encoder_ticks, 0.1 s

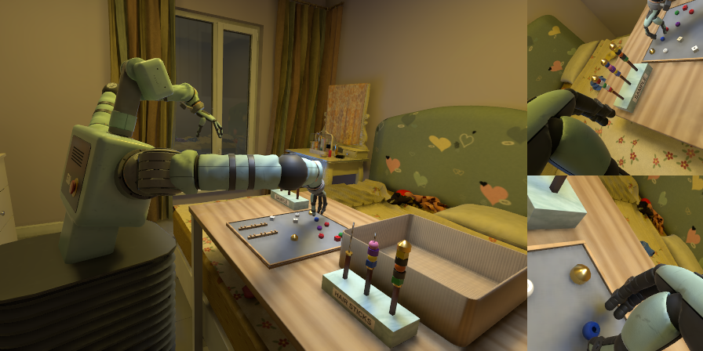R joints 94 59 -82 72 89 -54 51, 718 -246 826, 0 0 -100, 99 12 0, 31, tips 13 17 105, 18 61 105, 3 61 106. L joints -15 135 46 96 153 -63 6, 530 241 1077, 0 0 -100, -77 64 0, 81, tips 13 10 103, 18 -89 104, 3 -90 105. Torso joints 139. Base. Camera -140 -858 1209, 66 71 -23, 74 -67 5
3119,2717,1111,2866,3063,1428,2623,31,13,17,105,18,61,105,3,61,106,1877,3586,2566,3136,3794,1332,2117,81,13,10,103,18,-89,104,3,-90,105,139,0,0,2048

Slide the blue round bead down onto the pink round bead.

3102,2708,1110,2858,3044,1447,2623,29,13,19,105,18,59,105,3,60,106,1877,3587,2566,3136,3794,1332,2117,81,13,10,103,18,-89,104,3,-90,105,139,0,0,2048
